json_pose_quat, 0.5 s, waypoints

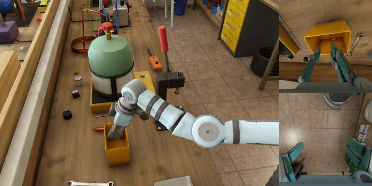R 552 -212 146, 0 0 -100, 0 100 0, 120. L 329 740 135, 19 32 -93, -97 18 -14, 31. Camera -258 717 804, 76 -9 -65, -14 -99 -2
{"right": {"position": [0.552, -0.212, 0.146], "rotation": [0.001, 0.000, -1.000, 0.000], "gripper": 0.120}, "left": {"position": [0.329, 0.740, 0.135], "rotation": [0.178, -0.639, 0.746, 0.062], "gripper": 0.031}}

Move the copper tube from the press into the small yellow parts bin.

{"left": {"position": [0.329, 0.739, 0.235], "rotation": [0.179, -0.639, 0.746, 0.062], "gripper": 0.072}}
